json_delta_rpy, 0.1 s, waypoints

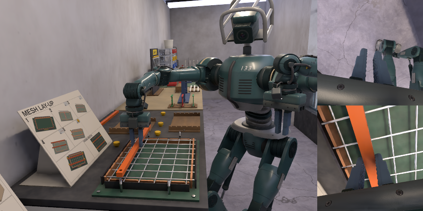R 612 -81 76, 0 -1 -100, -70 71 0, 20. L 329 340 164, 0 0 -100, 0 -100 0, 13. Base. Camera 1089 728 436, -58 -79 -22, -80 60 -5

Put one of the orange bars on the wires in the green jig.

{"right": {"position": {"x": 2.4, "y": 3.2, "z": -8.0}, "grip": 0.00}, "left": {"position": {"x": -0.1, "y": 0.6, "z": 0.3}, "rotation": {"roll": -0.1, "pitch": 0.0, "yaw": -0.6}}, "base": {"forward": 0.0, "left": -0.2, "turn_left": 0.0}}
